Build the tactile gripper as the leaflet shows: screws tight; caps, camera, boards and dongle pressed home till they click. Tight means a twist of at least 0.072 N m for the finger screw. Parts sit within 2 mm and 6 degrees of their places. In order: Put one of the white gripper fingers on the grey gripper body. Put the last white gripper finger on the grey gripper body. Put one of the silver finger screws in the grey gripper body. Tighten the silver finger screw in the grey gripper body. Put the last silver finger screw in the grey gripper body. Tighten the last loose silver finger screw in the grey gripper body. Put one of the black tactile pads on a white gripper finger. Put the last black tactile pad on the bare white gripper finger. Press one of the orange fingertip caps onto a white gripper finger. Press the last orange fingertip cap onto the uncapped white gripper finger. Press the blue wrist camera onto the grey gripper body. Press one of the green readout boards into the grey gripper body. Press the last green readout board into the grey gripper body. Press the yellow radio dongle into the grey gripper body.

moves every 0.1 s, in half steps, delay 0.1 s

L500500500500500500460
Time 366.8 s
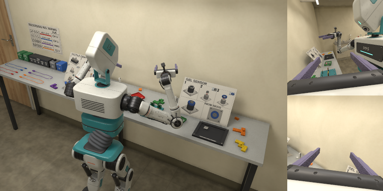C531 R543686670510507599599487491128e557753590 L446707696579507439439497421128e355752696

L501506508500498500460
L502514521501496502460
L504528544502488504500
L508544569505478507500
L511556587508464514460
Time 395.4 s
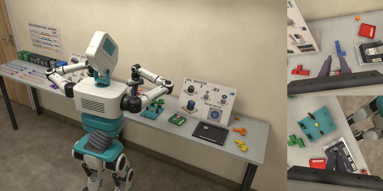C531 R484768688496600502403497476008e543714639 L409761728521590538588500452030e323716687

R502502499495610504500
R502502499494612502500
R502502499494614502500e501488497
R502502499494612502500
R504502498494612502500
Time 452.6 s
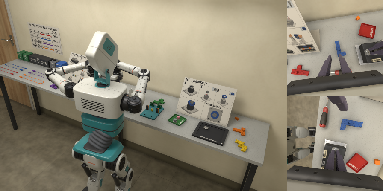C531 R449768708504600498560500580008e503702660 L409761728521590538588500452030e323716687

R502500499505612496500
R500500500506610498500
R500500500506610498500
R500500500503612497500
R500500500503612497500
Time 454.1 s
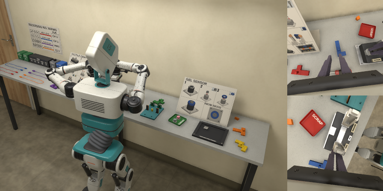C531 R449768708504600498470499405008e500693658 L409761728521590538588500452030e323716687

R500500500500500500514
R500500500500500500504
hold
hold
hold
hold
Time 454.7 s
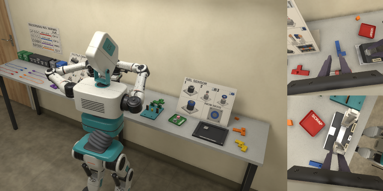C531 R449768708504600498470499405011e500693658 L409761728521590538588500452030e323716687

R500500500500492500500
R500500500498454501500
R500500500496412502500
R500500500494392502500
R500500500494390502500
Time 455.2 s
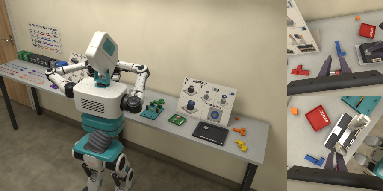C531 R449768708504600498514497401012e501695658 L409761728521590538588500452030e323716687

R500500500496390502500
R500498500497390503500
R500500500495388504500
R500500500494388502500
R503500501496390502500
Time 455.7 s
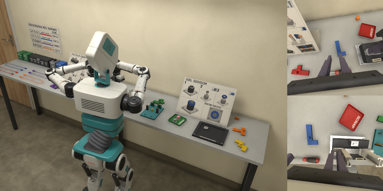C531 R449768708504600498592496462012e502699659 L409761728521590538588500452030e323716687

R500500500496390502500
R500500500496388502500
R500500500494388502500
R500500500494390502500
R500502500494390502500
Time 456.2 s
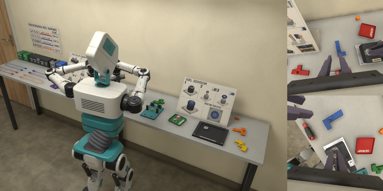C531 R449768708504600498579498561012e503702660 L409761728521590538588499452030e323716687

R500500500494388502500
R500500500496388502500
R500500500496390502500
R500500500494390502500
R500500500494390502500
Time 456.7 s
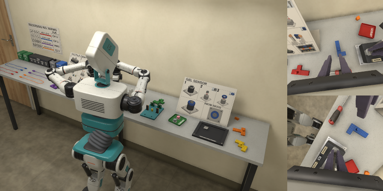C531 R449768708504600498487502599012e503704660 L409761728521590538588500452030e323716687

R500500500494388502500
R500500500494388502500
R500500500494390502500
R500500500496390502500
R500500500496388502500
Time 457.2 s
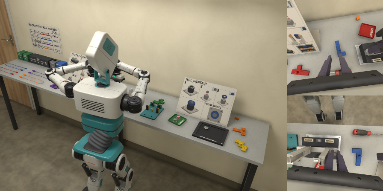C531 R449768708504600498408505539012e503706660 L409761728521590538588499452030e323716687

R500500500494388502500
R500500500494398502500
R500500500498436501500
R500500500500476500500
hold
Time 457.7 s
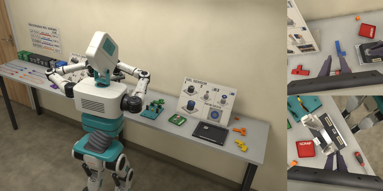C531 R449768708504600498409503460012e503707661 L409761728521590538588500452030e323716687

R500500500500500500488
hold
hold
hold
hold
hold
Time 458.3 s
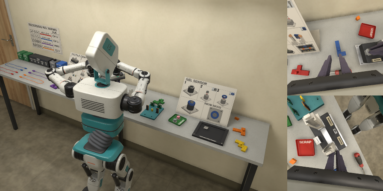C531 R449768708504600498409503459008e503707661 L409761728521590538588500452030e323716687

R500500500500508500500
R500500500502548499500
R500500500504588498500
R500500500506606498500
R500500500506610498500
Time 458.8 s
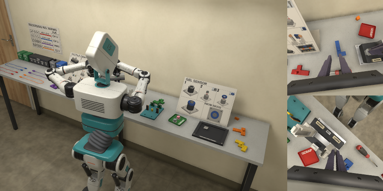C531 R449768708504600498401504513007e503706660 L409761728521590538588500452030e323716687

R500500500504612498500
R500500500504612498500
R500500500504610498500
R500500500505610496500
R502500499505612496500e497488499
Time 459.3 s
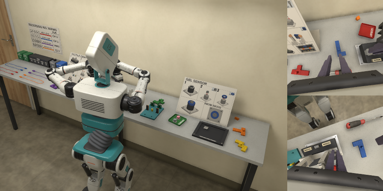C531 R449768708504600498461504592007e503705660 L409761728521590538588500452030e323716687

R502500499506612498500
R502500499506610498500
R502500499504610498500
R502500499504612498500
R502500499506612498500
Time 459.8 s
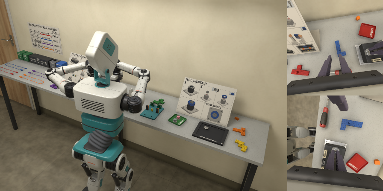C531 R449768708503600498561500580007e503703660 L409761728521590538588499452030e323716687

R502500499505610496500
R502500499505610496500
R502500499505612496500e496480495
R500500500505612496500
R500500500503610497500
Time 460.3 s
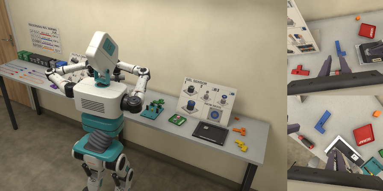C531 R449768708504600498599496487007e502699659 L409761728521590538588500452030e323716687

R500500500504610498500
R500500500506612498500
R500500500505612496500
R500500500505610496500
R500500500506610498500
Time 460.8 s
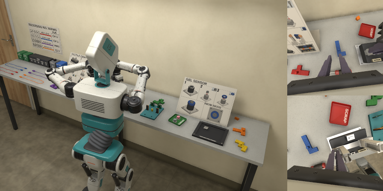C531 R449768708504600498539496408007e501696658 L409761728521590538588500452030e323716687

R500500500506610498500
R500500500504604498500
R500500500502566499500
hold
hold
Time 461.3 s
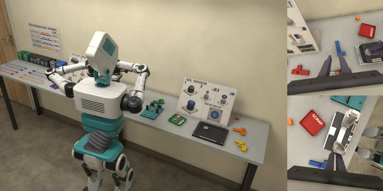C531 R449768708504600498470499405007e501693658 L409761728521590538588499452030e323716687

hold
R500500500500500500514
R500500500500500500505
hold
hold
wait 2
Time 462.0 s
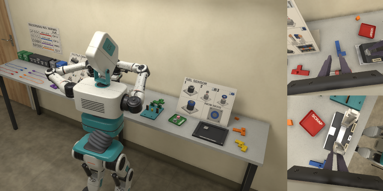C531 R449768708504600498470499405012e501693658 L409761728521590538588500452030e323716687

R500500500500476500500
R500500500498432501500
R500500500496402502500
R500500500494394502500
R500502500494392502500
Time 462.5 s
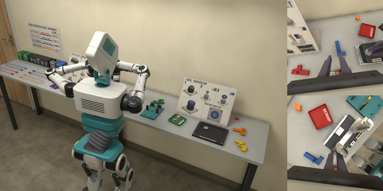C531 R449768708504600498523497403012e501696658 L409761728521590538588500452030e323716687

R500500500496390502500
R500500500496392502500
R500500500496392502500
R501500502496392502500
R500500500494392502500
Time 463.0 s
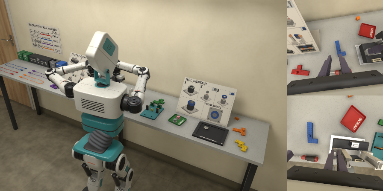C531 R449768708504600498595495469012e502699659 L409761728521590538588499452030e323716687

R500500500494392502500
R500500500494390502500
R500500500495390504500
R500502500497392503500
R500500500496392502500
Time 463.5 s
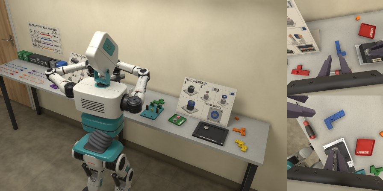C531 R449768708504600498576499565012e503702660 L409761728521590538588499452030e323716687

R500500500496392502500
R500500500494392502500
R500500500494392502500
R500500500494392502500
R500500500496390502500
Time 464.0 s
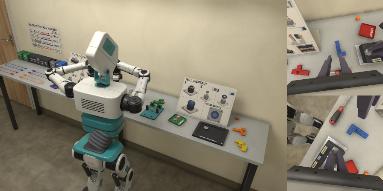C531 R449768708504600498485503599012e503705660 L409761728521590538588500452030e323716687

R500500500496390502500
R500500500494392502500
R500500500494392502500
R500500500496392502500
R500500500496392502500
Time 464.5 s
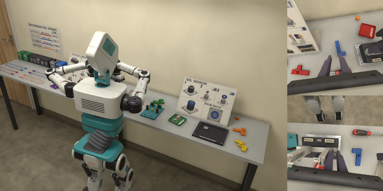C531 R449768708504600498408504538012e503706660 L409761728521590538588499452030e323716687

R500500500494392502500
R500500500496408502500
R500502500498438501500
R500502500498468501500
R500500500500488500500
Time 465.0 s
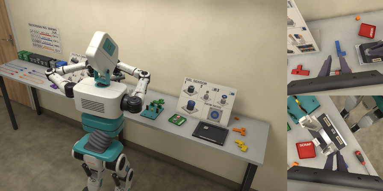C531 R449768708504600498408503462012e503707661 L409761728521590538588500452030e323716687

R500500500
hold
R500500500500502500488
hold
hold
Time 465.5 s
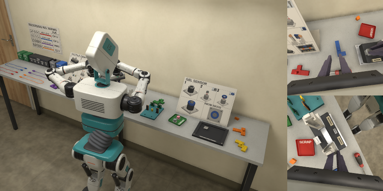C531 R449768708504600498409503460012e503707661 L409761728521590538588500452030e323716687

hold
hold
hold
R500500500500524500500
R500500500502568499500
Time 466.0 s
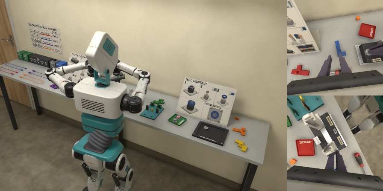C531 R449768708504600498408503462007e503707661 L409761728521590538588500452030e323716687

R500500500504600498500
R500500500506610498500
R500500500505610496500
R500500500503610497500
R500500500504612498500
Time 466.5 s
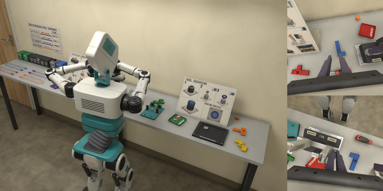C531 R449768708504600498414505552007e503706660 L409761728521590538588500452030e323716687

R500500500506612498500
R500500500506610498500
R500500500506610498500
R500502500506612498500
R500502500504612498500e499488498
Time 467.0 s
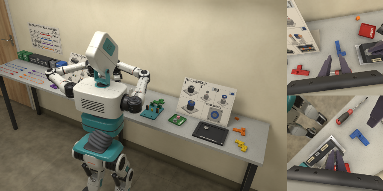C531 R449768708504600498502502600007e503704660 L409761728521590538588500452030e323716687

R500502500504610498500
R500502500506610498500
R500500500505612496500
R500500500505612496500
R500500500506610498500
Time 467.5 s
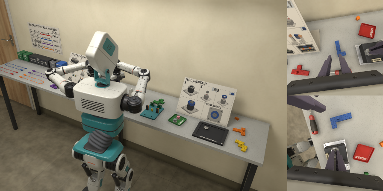C531 R449768708504600497588498548007e502701660 L409761728521590538588500452030e323716687

R500502500506610498500
R500500500506612498500
R500500500505612496500
R500502500503612497500
R501502502504612498500
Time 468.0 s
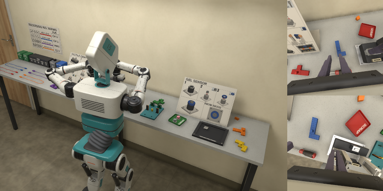C531 R449768707504600498586495449008e502699659 L409761728521590538588500452030e323716687

R503502501506612498500
R503502501505612496500
R502502499503612497500
R500502500503610497500e491482495
R500502500504586498500
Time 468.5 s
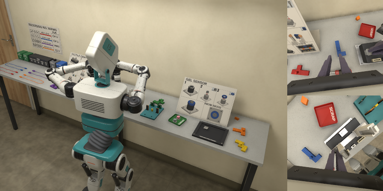C531 R449768708504600498499498400007e501695658 L409761728521590538588500452030e323716687

R500502500502542499500
hold
hold
R500502500500500500514
R500502500500500500505
hold
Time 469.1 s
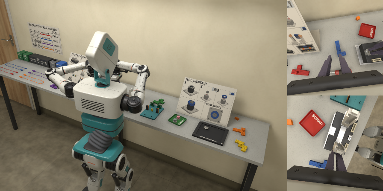C531 R449768708504600498470499405007e501694658 L409761728521590538588500452030e323716687

hold
hold
R500500500
R500498500
R498488501
R493472503500500500523
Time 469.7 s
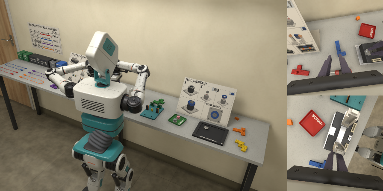C531 R449767708504600498470499405012e501693658 L409761728521590538588500452030e323716687

R480452504
R470436500501496502500
R471420482501492502500
R476412460501486502500
R493414442500480500500
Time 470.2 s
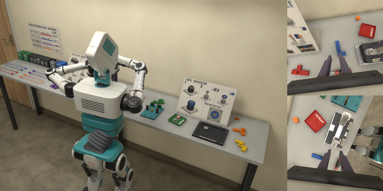C531 R442749704503600499476499403035e496685655 L409761728521590538588499452030e323716687

R511424430498472496500
R532442428499468494500
R547458432499464494500
R560476442499462492500
R568488449498464490500
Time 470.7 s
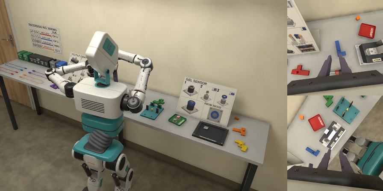C531 R451734686508600501506501400035e509675646 L409761728522590538588499452030e323716687

R571500459498464490500
R576508463500462489500
R577516471502464490500
R577520478502464490500
R575524483502464488500
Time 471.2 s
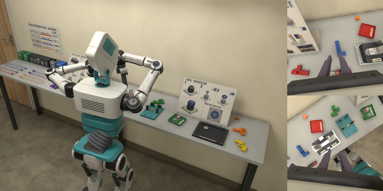C531 R471736677515599507540501408035e527677638 L409761728522590538588499452030e323716687

R573528488503464488500
R573532493506464489500
R573536497507466491500
R572540502509466490500
R570544507511466489500
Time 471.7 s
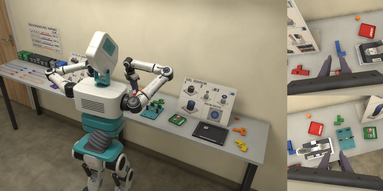C531 R491746675521596520568500427035e544685628 L409761728522590538588499452030e323716687

R571554513511466489500
R573564519511468491500
R567576524509474492500
R557584526510480493500e535550459
R538586523508486494500
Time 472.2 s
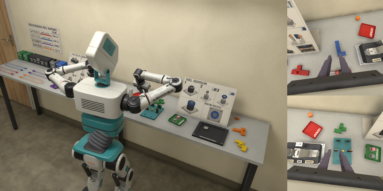C531 R509764680521592534585500448035e557700615 L410761728522590538588499452030e323716687

R520580516507492497500
R507564510
R502542504502500499500
R500520500
hold
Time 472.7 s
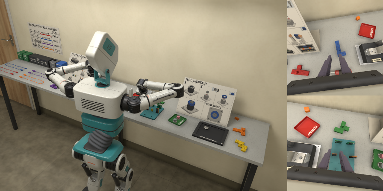C531 R512779682522590538587500451035e559707614 L409761728521590538588499452030e323716687

R500500500
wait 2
R501502502500498500500
R502506506
R502508504
R499508503
hold
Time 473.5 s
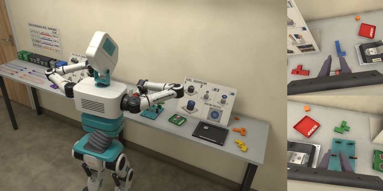C531 R512780683521590538588500452035e559708615 L409761728521590538588500452030e323716687

R500502500
R500502500500500500464
hold
R500500500
hold
